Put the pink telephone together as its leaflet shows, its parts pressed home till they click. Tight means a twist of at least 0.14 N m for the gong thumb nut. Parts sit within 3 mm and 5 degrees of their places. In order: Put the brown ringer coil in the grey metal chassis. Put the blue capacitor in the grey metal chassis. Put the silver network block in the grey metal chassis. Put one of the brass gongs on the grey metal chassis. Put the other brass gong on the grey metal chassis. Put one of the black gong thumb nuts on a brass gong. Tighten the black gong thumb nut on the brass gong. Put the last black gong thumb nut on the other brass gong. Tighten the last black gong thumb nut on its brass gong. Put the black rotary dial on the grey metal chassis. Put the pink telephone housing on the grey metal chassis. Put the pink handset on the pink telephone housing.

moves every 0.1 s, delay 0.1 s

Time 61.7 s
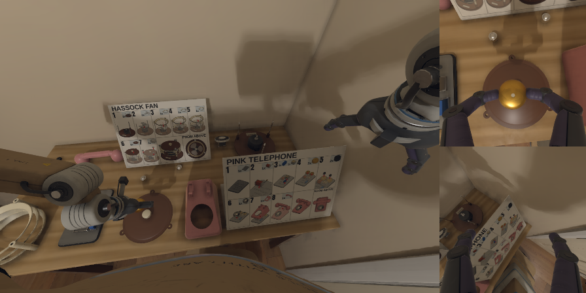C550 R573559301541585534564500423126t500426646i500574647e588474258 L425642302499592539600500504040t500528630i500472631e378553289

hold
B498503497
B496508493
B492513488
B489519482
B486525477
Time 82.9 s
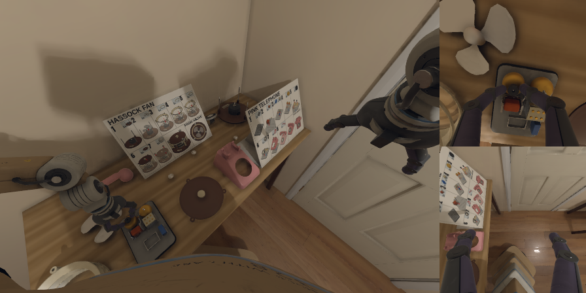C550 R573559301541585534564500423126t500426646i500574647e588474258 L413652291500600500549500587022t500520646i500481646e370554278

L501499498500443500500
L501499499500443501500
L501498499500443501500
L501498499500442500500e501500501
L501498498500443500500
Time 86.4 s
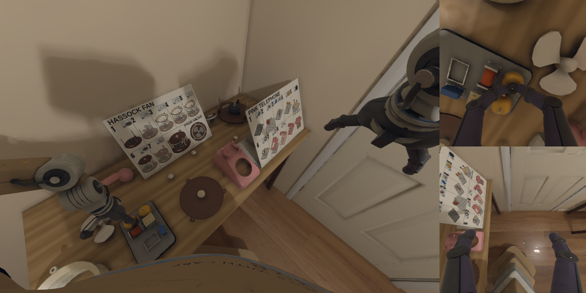C550 R573559301541585534564500423126t500426646i500574647e588474258 L414651291501600500409501541013t500515645i500485646e369555276

L500498499500558501500
L500498499500557500500
L500498499500558500500
L500498499500558500500
L500498499501558500500e501497502
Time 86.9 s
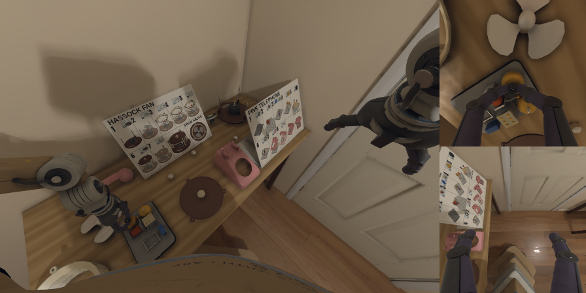C550 R573559301541585534564500423126t500426646i500574647e588474258 L414651291500600499489501599013t500515645i500485646e369554277

L500498499501557500500
L500498499501557501500
L500498499500557501500
L500498500500558500500
L499498500500557500500e500496502
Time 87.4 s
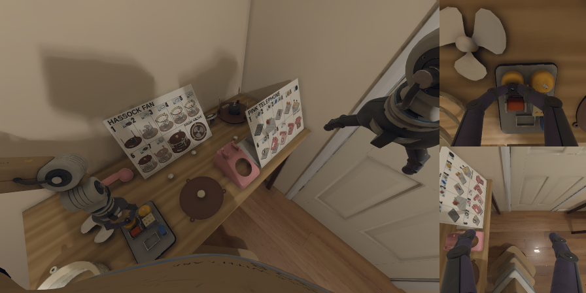C550 R573559301541585534564500423126t500426646i500574647e588474258 L414651290500600499579500561013t500515646i500485646e370554278

L500498500501557500500
L500498500501557500500
L500498500500558500500t500489496i500516494
L500498500500559500500t500496498i500506498
L501498500500553500500t500501500i500499500
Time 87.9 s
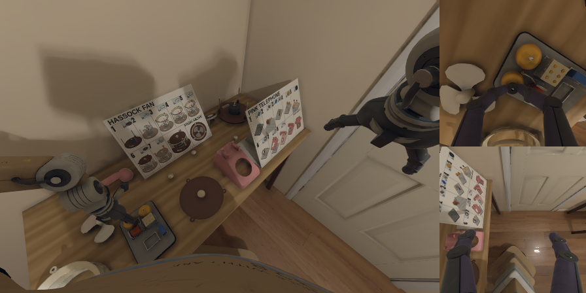C550 R573559302541585534564500423126t500426646i500574647e588474258 L414651291500600500593500463014t500515646i500485646e370553279

L501498500501534500500t500503500i500497500
L501498500501514500500t500503500i500496500
Le502497503
hold
L501499499
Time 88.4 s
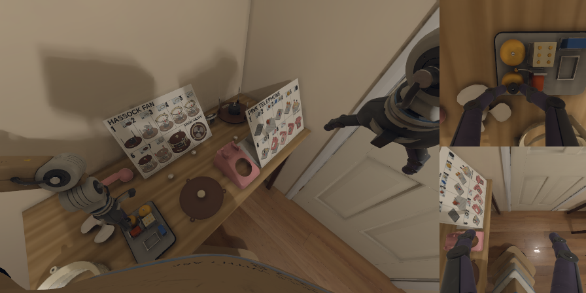C550 R573559301541585534564500423126t500426646i500574647e588474258 L414651291500600500570500429022t500519646i500481646e370552279

Lt500501500
L500499499500496500500
L501498499500477500500i500499500
L501498499500456500500
L501498499500445500500
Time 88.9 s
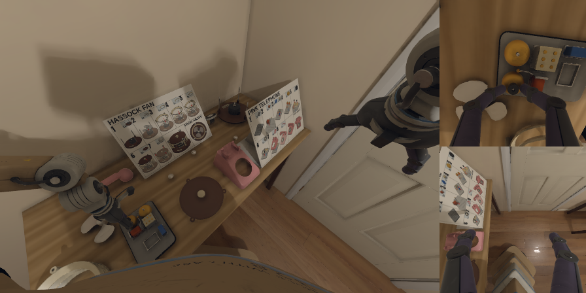C550 R573559301541585534564500423126t500426646i500574647e588474258 L414651291500600500583500445023t500520646i500480646e370552279

L501499499500442500500
L501499499500441500500
L500498498500443500500
L500498499500443500500e501499501
L501498499500442500500
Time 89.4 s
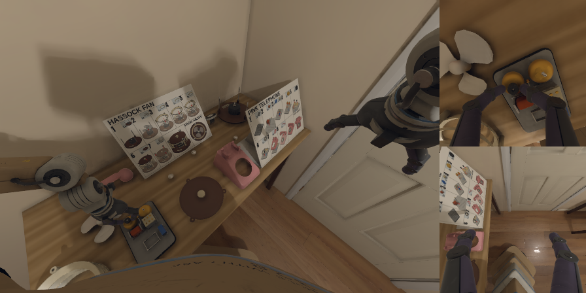C550 R573559301541585534564500423126t500426646i500574647e588474258 L413651291500600500590500543024t500520646i500480646e370553278

L501499499500443500500
L501499498500442500500
L501498499500441500500
L501498499500442500500
L501499499500442500500
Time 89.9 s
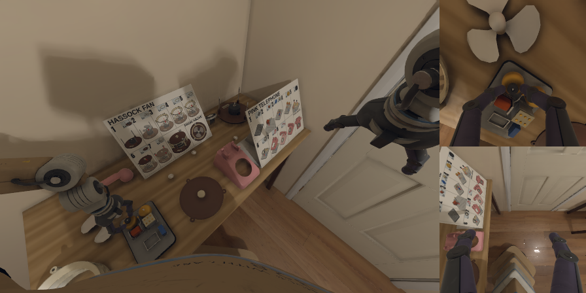C550 R573559301541585534564500423126t500426646i500574647e588474258 L414651291500600500509500600024t500520646i500480646e369554277

L501499499500443500500e501500502
L501498499500443500500
L501498499500443500500
L500498499500442500500
L500499499500441500500
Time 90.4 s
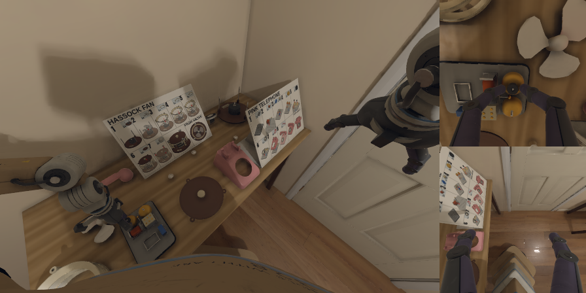C550 R573559301541585534564500423126t500426646i500574647e588474258 L414651291500600500420500560024t500520646i500480646e369554277

L500499499500442500500
L501498499500442500500
L501498499500443500500e500499501
L501499499500442500500
L501499499500443500500
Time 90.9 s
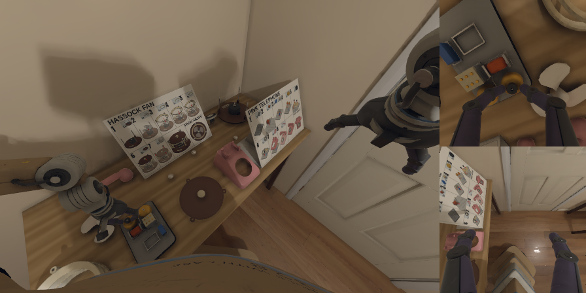C550 R573559301541585534564500423126t500426646i500574647e588474258 L414651291500600500408500462024t500520646i500480646e369555276

L501498498500443500500
L501498499501443500500
L501498499501442500500t500495500i500505500
L500499499500441500500e500499501
L500499499500445499500t500495500
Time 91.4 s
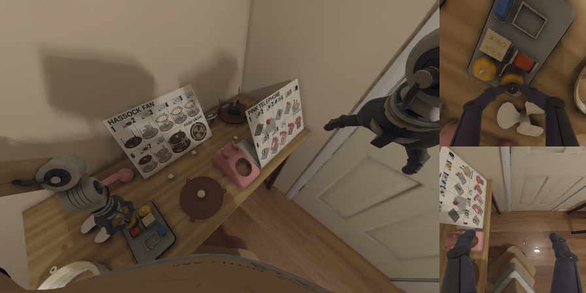C550 R573559301541585534564500423126t500426646i500574647e588474258 L414651291500600500484500401020t500518646i500481646e369557275

L501498499500465500500t500499500i500501500
L502498499500486500500t500494498i500508497
Lt500488495i500517493
Lt500489495i500515493
L501498499501504500500t500494497i500508497
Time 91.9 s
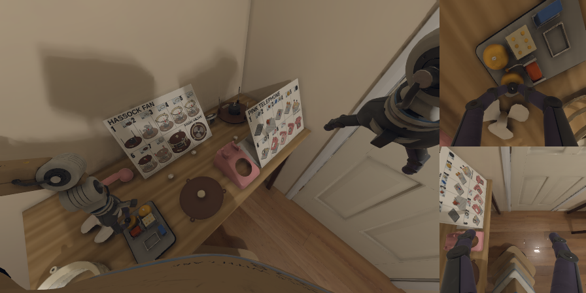C550 R573559302541585534564500423126t500426646i500574647e588474258 L414651291500600500526500403014t500515646i500485646e369556276

L501498499501523500500
L501498499500544500500t500494498
L501498499500555500500i500509497
L501498499500557500500t500492497i500512496
L501498499500558500500t500490496i500514494
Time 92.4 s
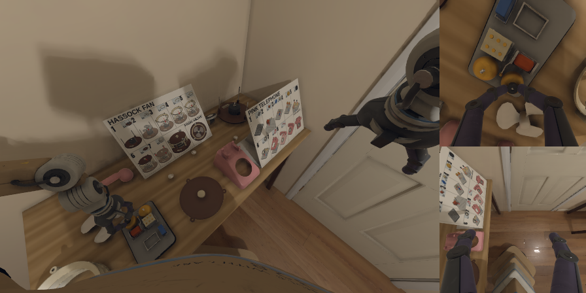C550 R573559301541585534564500423126t500426646i500574647e588474258 L414651291500600500465500406015t500516646i500484646e369556275

L501498499500557501500t500489495i500516493e501497504
L501498499500557501500t500487495i500518492
L501498498500558500500t500486494i500520491
L501498498500558500500
L501498498500558500500t500486494i500521491
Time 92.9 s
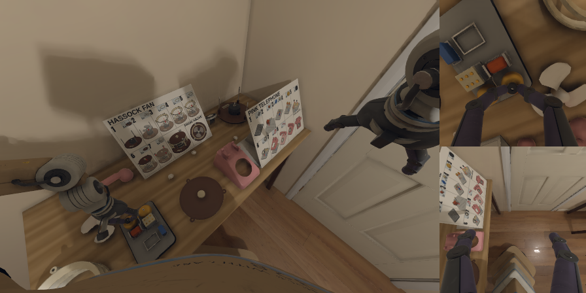C550 R573559301541585534564500423126t500426646i500574647e588474258 L414652291500600500402500481014t500515645i500485646e369556276

L501498498500559501500e501498504
L501498498500558501500
L500498498500558500500
L500498498500557500500
L500498498500557500500e501496503
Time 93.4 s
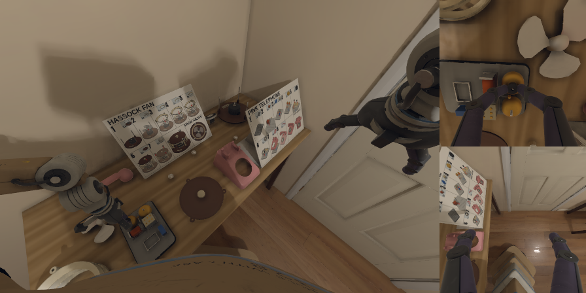C550 R573559301541585534564500423126t500426646i500574647e588474258 L414651290501600500434501575013t500515645i500485646e369555276

L500498498500557501500
L500498499500559501500
L500498499500558500500
L500498499500557500500
L500498499501557500500
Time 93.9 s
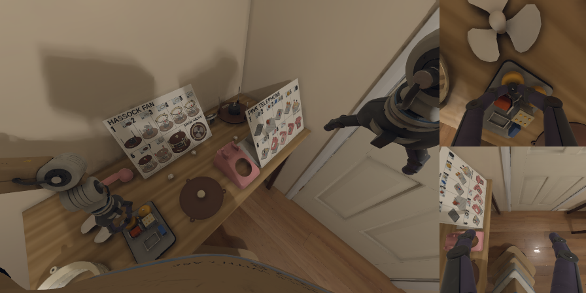C550 R573559301541585534564500423126t500426646i500574647e588474258 L414651290500600499530501595013t500515645i500485646e370554277

L500498499501557500500
L499498499501558500500e501496502
L500498500500558501500
L500498500500558501500
L500498500500558500500
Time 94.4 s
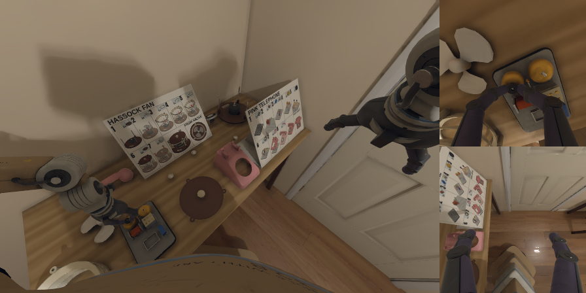C550 R573559301541585534564500423126t500426646i500574647e588474258 L414651290500600500597500524013t500515646i500485646e370553278

L500498500500558500500t500489496i500515494
L500498500501557500500t500496498i500505498
L500498500501553500500t500501500i500499500
L500498500500535500500t500503500i500497500e500496502
L501498500500515500500i500497500
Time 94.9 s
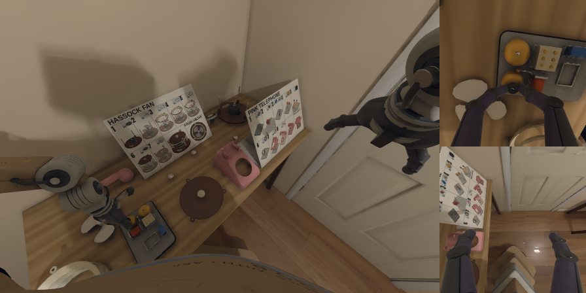C550 R573559302541585534564500423126t500426646i500574647e588474258 L413651291500600500575500433017t500517646i500484646e370552278

hold
L501499498t500500499
L501499498500496500500i500499500
L501499499500477500500
L501498499500456500500t500501500i500499500
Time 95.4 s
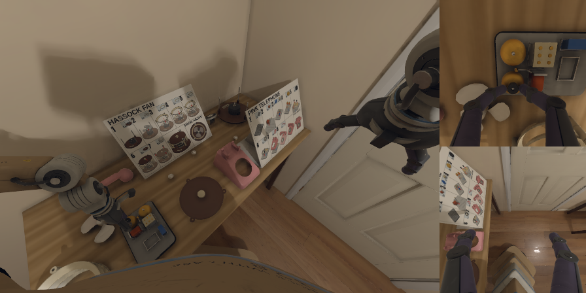C550 R573559301541585534564500423126t500426646i500574647e588474258 L414652290500600500574500432021t500519645i500482646e370552279

L500498499500444500500i500499500
L501498499500443500500t500501501
L501499499500442500500t500501501
L501499499500442500500i500499500e501501501
L500499499500443500500
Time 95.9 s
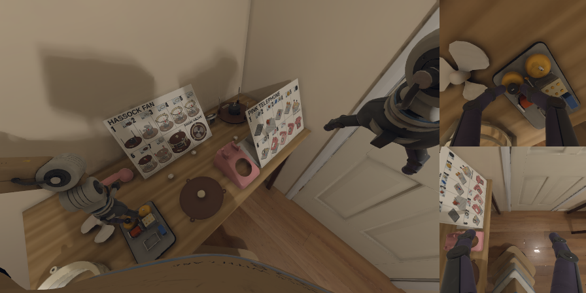C550 R573559301541585534564500423126t500426646i500574647e588474258 L414652291500600500597500524023t500520646i500481646e370553278

L501498499500442500500
L501498498500442500500
L501498499500442500500
L500499499500442500500e502499502
L500499499500442501500
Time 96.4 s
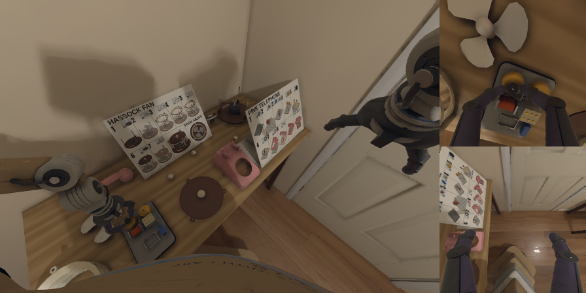C550 R573559301541585534564500423126t500426646i500574647e588474258 L414651291501600500530500596024t500521646i500480646e369554277

L501498499500443500500
L501498499500442500500
L501499499500443500500
L501499499500442500500
L501498499500443500500
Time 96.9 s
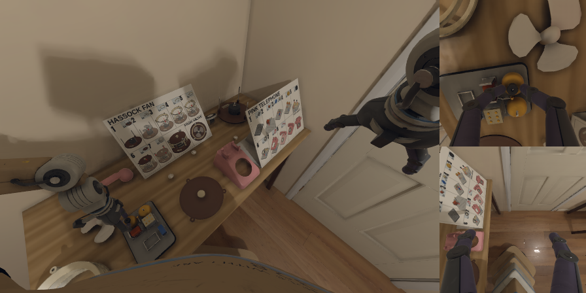C550 R573559301541585534564500423126t500426646i500574647e588474258 L413651290500600500433500575024t500521646i500480646e369554277

L500498499500443500500
L501498499500442500500
L501499498500442500500e500499501
L501499499500443500500
L501498499500442500500
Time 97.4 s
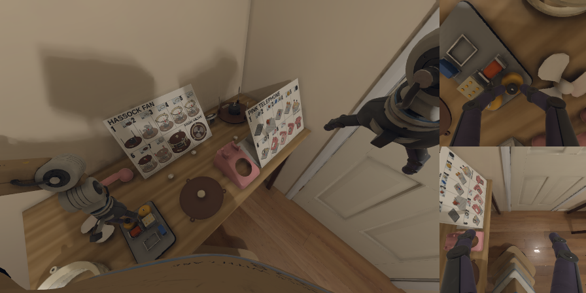C550 R573559301541585534564500423126t500426646i500574647e588474258 L413651290500600500402500481024t500521646i500480646e369555276

L501498499500443500500
L500498499500443500500
L500499499500443500500
L501499499500442500500t500495500i500504500
L501498499501443500500e500499501
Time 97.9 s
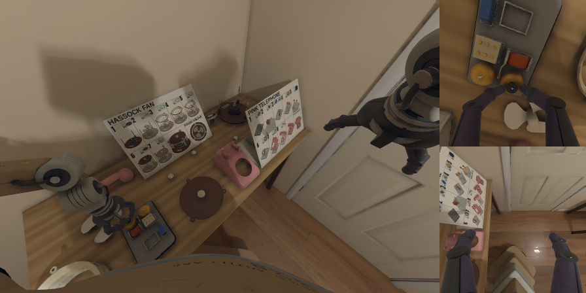C550 R573559301541585534564500423126t500426646i500574647e588474258 L413651290500600500465500406024t500520646i500480646e369556275

L501498499501446500500t500495500
L501498499500466500500t500496500i500504500
L501499499500486500500t500499499i500504500
Lt500496499i500504499
Lt500490496i500512495
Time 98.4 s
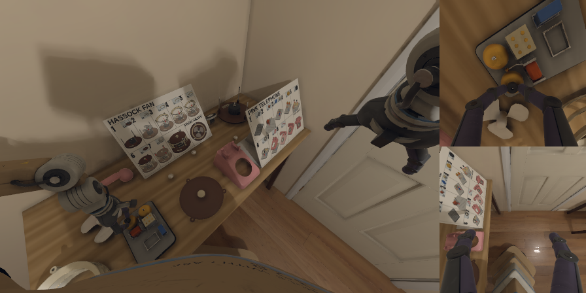C550 R573559302541585534564500423126t500426646i500574647e588474258 L413651290500600500526500403016t500517647i500484647e369556275

Lt500484493i500519491
Lt500484492i500521490
Lt500484493
Li500521491
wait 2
L500498500500523500500
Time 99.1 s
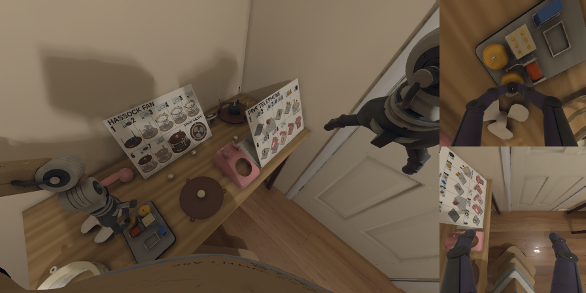C550 R573559302541585534564500423126t500426646i500574647e588474258 L413651290500600500526500403013t500515646i500485646e369556275

L500499500500546500500
L500499499500556500500
L500498499500558500500
L501498499500559500500
L501499499500557500500e502497504
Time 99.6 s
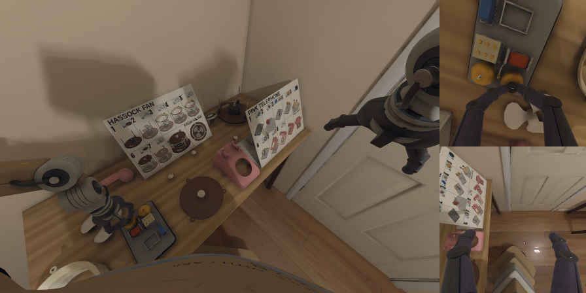C550 R573559302541585534564500423126t500426646i500574647e588474258 L413651290500600500447500415013t500515646i500485646e369556275

L501499499500558500500
L500498499500558501500
L500498498500557501500
L500499498500557500500
L500499498500558500500
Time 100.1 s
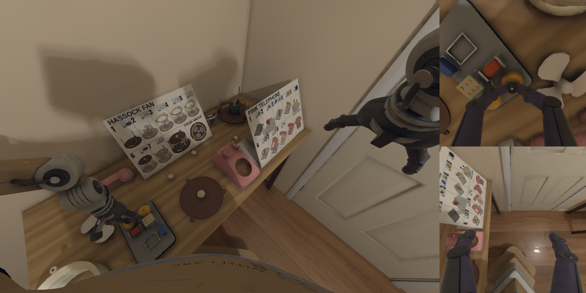C550 R573559301541585534564500423126t500426646i500574647e588474258 L413651291500600500400500501013t500514646i500484646e369555276

L500499498500558500500e501497503
L500499498500558501500
L500498498500559501500
L500498498500559501500
L500499499500558500500i500523490
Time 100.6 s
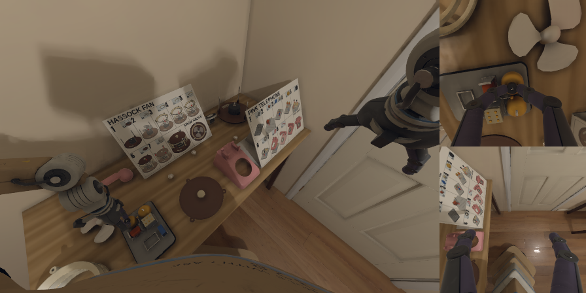C550 R573559301541585534564500423126t500426646i500574647e588474258 L413651290500600500450500587013t500514646i500484646e369554277

L500499499500557500500
L499498499501557500500e501496502
L499498499501557500500
L499499499501559500500
L500499500500559501500
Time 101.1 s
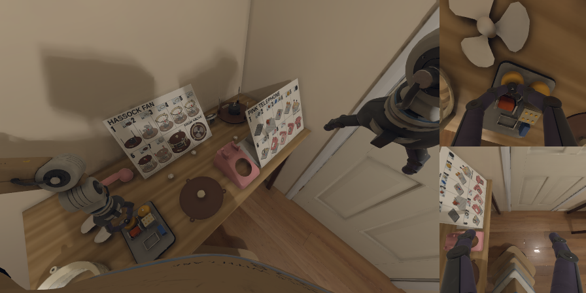C550 R573559301541585534564500423126t500426646i500574647e587474258 L413652290500600500549500587013t500514646i500484646e369553277

L500498500500557501500
L500499500501557500500
L500499500501558500500e500496502
L500498500501558500500
L500498501500557500500t500489496i500517493
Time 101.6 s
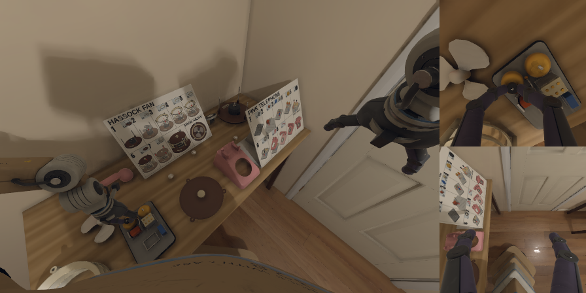C550 R573559302541585534564500423126t500426646i500574647e588474258 L413652290500600500600500504013t500514646i500485646e370553278

L500499501500557500500t500496499i500506498
L501499501500553500500t500501500i500499500
L501499501501535500500t500503499i500497500
L501499500501515500500t500503499i500496500
hold
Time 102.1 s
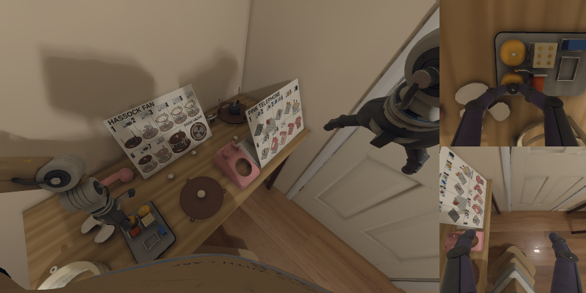C550 R573559302541585534564500423126t500426646i500574647e588474258 L413652290500600500571500430019t500518646i500483646e370552279

L501498499500500500500t500501500
hold
L501498499500496500500t500501500
L501499499500477500500
L501499499500456500500t500501500
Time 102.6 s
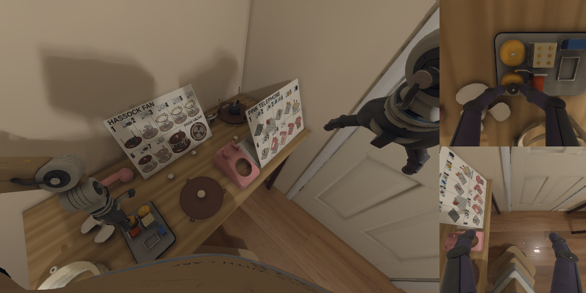C550 R573559301541585534564500423126t500426646i500574647e588474258 L413652290500600500574500432023t500520646i500480646e370552278

L501498499500444500500e500500501
L500498499500442500500
L500498499500443500500
L500499498500443500500
L501499499500443500500
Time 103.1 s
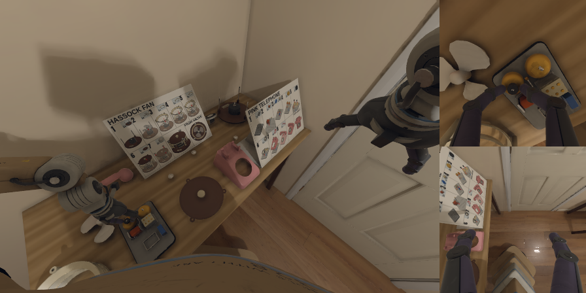C550 R573559301541585534564500423126t500426646i500574647e588474258 L413651290500600500597500523023t500520646i500480646e369553278

L501498499500442500500e501500501
L501498499500442500500
L501498499500442500500
L500499498500443501500
L500499499500441501500
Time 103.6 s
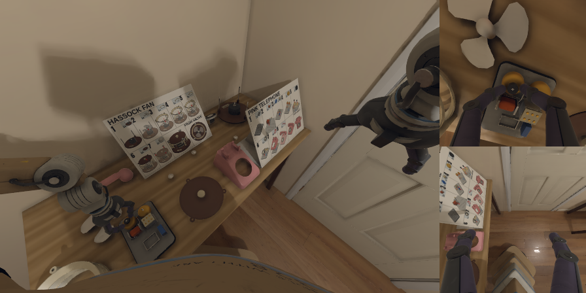C550 R573559301541585534564500423126t500426646i500574647e588474258 L413651290500600500530500595023t500520646i500480646e369553277

L501499499500443500500
L501498499500443500500e499499500
L500498499500443500500
L501498499500442500500
L500499499500442500500
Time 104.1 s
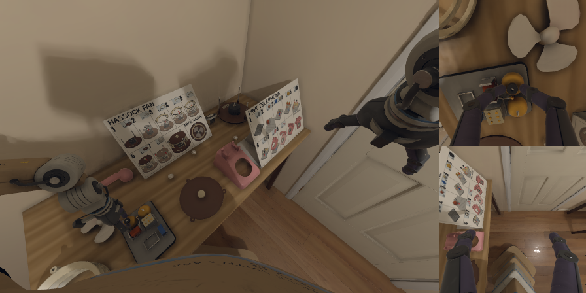C550 R573559301541585534564500423126t500426646i500574647e588474258 L413652290500600500434500575023t500520646i500480646e369554276

L501499499500443500500
L501498499500442500500
L501498498500442500500e500499501
L500498499500443500500
L501499499500442500500
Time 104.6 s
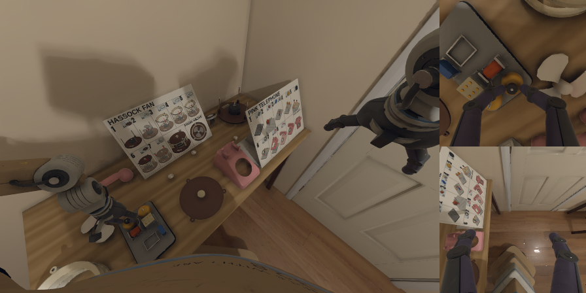C550 R573559301541585534564500423126t500426646i500574647e588474258 L413651290500600500402500482023t500520646i500480646e369555276

L501499499500442500500
L501499499500442500500
L500498499500443500500
L501498499500442500500
L501498499501442500500e500498501
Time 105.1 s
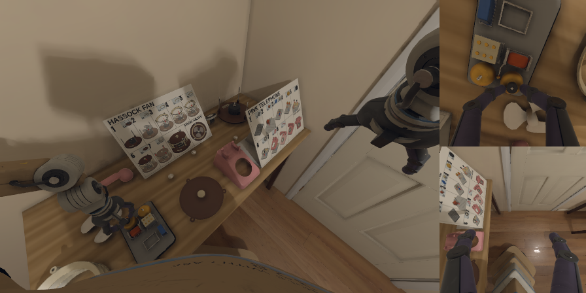C550 R573559301541585534564500423126t500426646i500574647e588474258 L413651290500600500465500406023t500520646i500480646e369556275

L501499499501446500500
L501499499500465500500
L501499499500486500500
L501498499
Lt500496500i500505500
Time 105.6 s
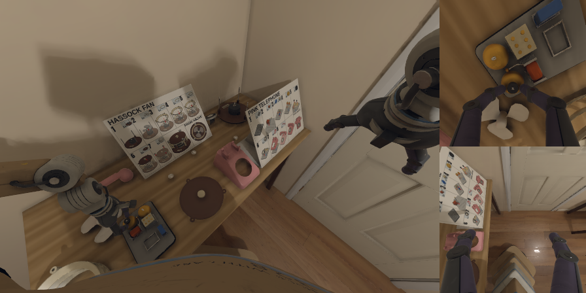C550 R573559301541585534564500423126t500426646i500574647e588474258 L413652290500600500526500404023t500520646i500480646e369556275

hold
Lt500496500
Lt500496500i500502500
Lt500487495i500520491
Lt500474486i500539476
Lt500464476i500550460
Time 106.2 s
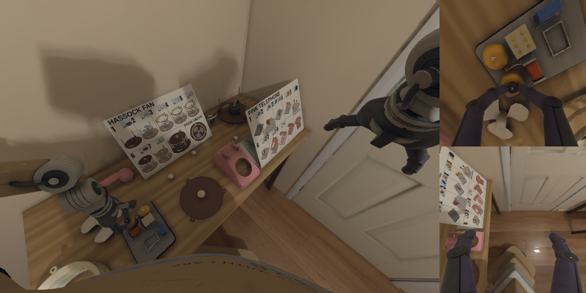C550 R573559301541585534564500423126t500426646i500574647e588474258 L413652290500600500526500403014t500515646i500485646e368556275

Lt500465477i500548462
Lt500465477i500548462
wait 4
L501497500
hold
hold
hold
L500498499500522500500
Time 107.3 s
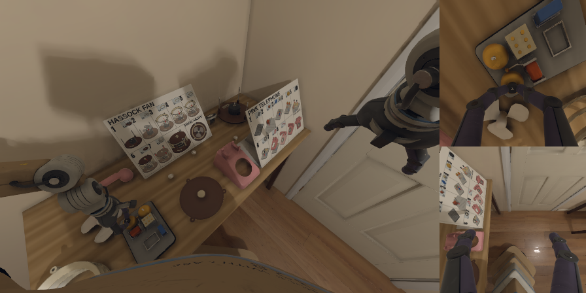C550 R573559301541585534564500423126t500426646i500574647e588474258 L413652290500600500526500403012t500514645i500486646e369556275

L500498499500545500500
L500499499500555500500
L501499499500555501500
L501499499500557501500
L501499498500556500500
